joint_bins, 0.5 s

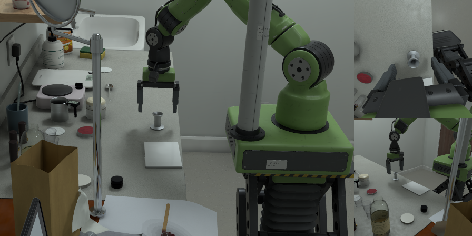R joints -54 52 3 93 2 36 54, 280 371 68, 0 0 -100, 0 -100 0, 94. Torso joints 294. Camera -1376 409 774, 91 -5 -41, -4 -100 5

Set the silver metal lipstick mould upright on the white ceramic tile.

125 139 120 128 120 117 131 141 127
